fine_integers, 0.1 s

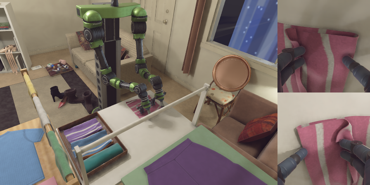R 619 -55 21, -3 7 -100, -100 1 3, 59, tips 0 -39 145, 12 37 146, -12 37 147. L 600 88 19, -2 -7 -100, 100 4 -2, 68, tips 0 43 145, 12 -41 146, -12 -42 146. Base. Camera 1385 -756 1004, -63 51 -59, 60 80 5
61929,-5483,2051,-21869,22080,1104,5886,0,-3888,14543,1151,3669,14639,-1152,3746,14658,60049,8840,1899,21509,22438,-966,6778,0,4296,14518,1152,-4146,14627,-1152,-4239,14641,0,0,0

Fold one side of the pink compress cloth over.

61705,-5489,2001,-21841,22049,1054,6303,0,-4052,14543,1152,4011,14638,-1151,3923,14658,59816,8816,1965,21491,22419,-910,7272,0,4551,14516,1152,-4483,14627,-1151,-4378,14641,1,-8,0
